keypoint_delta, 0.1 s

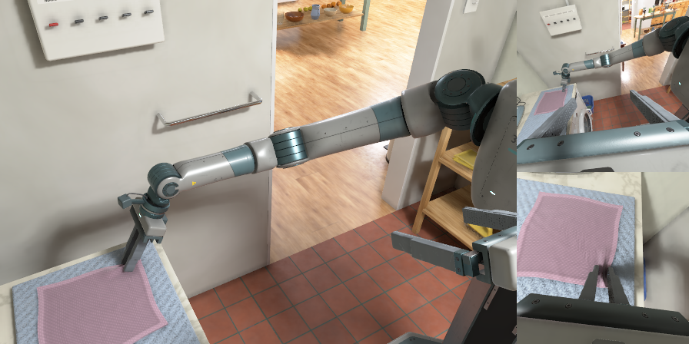R -337 838 739, -44 86 -24, -47 0 88, 20. L 265 431 448, -37 51 78, 91 3 42, 128. Camera 1763, 0 59 81, 100 0 0

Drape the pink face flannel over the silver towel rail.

R502503502496499509506499491 L500500500499500500499500500
